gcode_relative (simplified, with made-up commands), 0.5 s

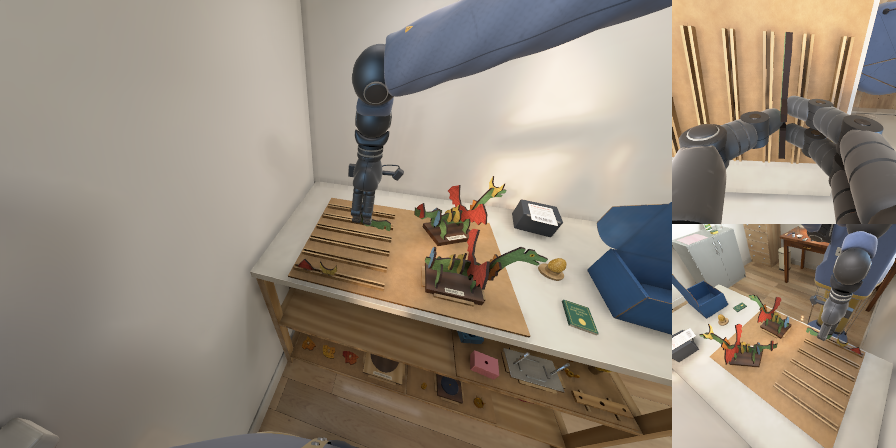R 654 97 181, 0 0 -100, -100 -1 0, 0, tips 0 -12 175, 15 10 178, -15 9 177. Base. Camera 138 23 580, 73 23 -64, 29 -96 0

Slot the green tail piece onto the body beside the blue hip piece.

G91 G1 X-23.2 Y-106.6 Z18.7 A0.4 B-0.5 C0.3 S0.0
